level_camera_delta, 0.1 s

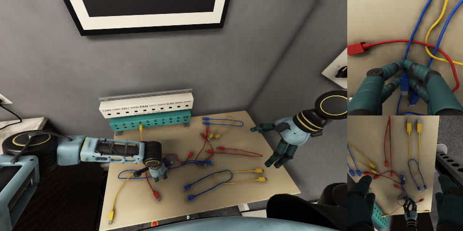R 326 428 212, -26 97 0, -2 0 -100, 112, tips 18 -66 131, 19 66 131, -19 66 131, -19 -66 131. L -75 653 182, -1 100 -1, -46 1 89, 0, tips 19 4 132, 19 -6 132, -19 -13 131, -19 12 131. Base. Camera 1449, 0 77 63, 100 0 0

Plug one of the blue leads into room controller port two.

R500500500t500500500i500500500m500500500r500500500 L499501501500500500500t500472480i500540467m500538473r500462473 B500500500
